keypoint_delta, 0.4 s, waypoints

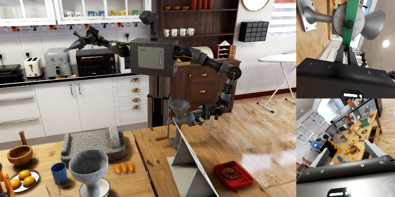R -584 312 1622, -54 21 -81, -70 41 58, 110. L 323 746 1403, -96 0 -26, -2 -100 8, 13. Base. Camera 926, 0 41 91, 100 1 0

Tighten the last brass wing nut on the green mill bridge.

R500500500 L500500500497517509503483491 B500500500
